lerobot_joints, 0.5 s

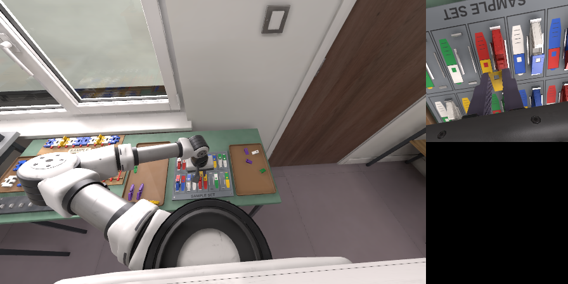R joints -68 92 116 132 107 70 109, 566 30 57, 0 1 -100, -7 100 1, 16. Torso joints 639. Base. Camera 244 -4 723, 61 -4 -79, -6 -100 0
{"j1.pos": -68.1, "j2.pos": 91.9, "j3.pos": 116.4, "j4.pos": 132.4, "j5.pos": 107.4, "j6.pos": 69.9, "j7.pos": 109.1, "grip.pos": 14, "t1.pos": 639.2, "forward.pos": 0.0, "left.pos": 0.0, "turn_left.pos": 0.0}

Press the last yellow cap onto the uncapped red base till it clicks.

{"j1.pos": -68.8, "j2.pos": 92.4, "j3.pos": 117.6, "j4.pos": 132.3, "j5.pos": 108.1, "j6.pos": 68.7, "j7.pos": 113.6, "grip.pos": 0, "t1.pos": 639.1, "forward.pos": 0.1, "left.pos": 0.0, "turn_left.pos": 0.0}
